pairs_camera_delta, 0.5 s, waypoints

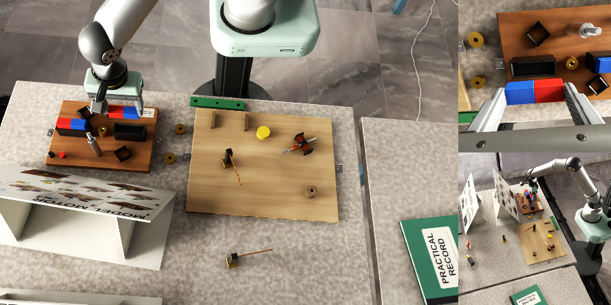R -249 -102 914, -6 44 90, -100 -6 -4, 70. Base. Camera 923, 6 -44 -90

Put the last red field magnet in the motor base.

position x=-1 y=+25 z=+32 rotation rx=+1.3 ry=+0.6 rz=+0.9 grip=-10 | base forward=+0 left=+0 turn_left=+0.0
